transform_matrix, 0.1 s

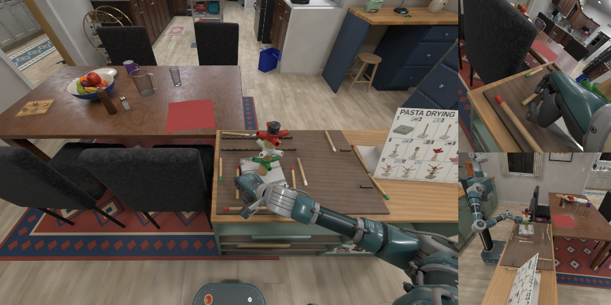R 441 -45 53, 12 22 -97, 87 45 21, 11, tips 18 28 106, 18 66 108, 6 43 74, -10 40 66, -22 40 59. Base. Head 0 50. Camera 129 -4 668, 64 0 -77, 0 -100 0
matrix: -0.480 0.869 0.122 0.441 0.867 0.448 0.217 -0.045 0.134 0.210 -0.969 0.053; gripper: 0.011; thumb: 0.018 0.028 0.106; index: 0.018 0.066 0.108; middle: 0.006 0.043 0.074; ring: -0.010 0.040 0.066; little: -0.022 0.040 0.059
base: 0.000 0.000 0.000
head: -0.001 0.873

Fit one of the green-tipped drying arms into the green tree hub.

matrix: -0.674 0.707 0.213 0.460 0.737 0.666 0.120 -0.029 -0.056 0.238 -0.970 0.057; middle: 0.006 0.044 0.074; little: -0.021 0.039 0.059
head: -0.003 0.872
